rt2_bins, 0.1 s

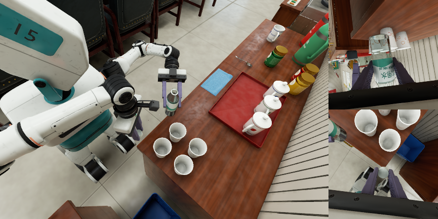R 358 106 941, 12 6 -99, 47 -88 0, 30. L 370 303 937, 64 -71 -30, 74 67 0, 54. Camera 555 -37 1513, -29 44 -85, 75 65 8

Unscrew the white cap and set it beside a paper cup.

0 131 133 114 129 126 120 207 136 146 125 128 128 140 157
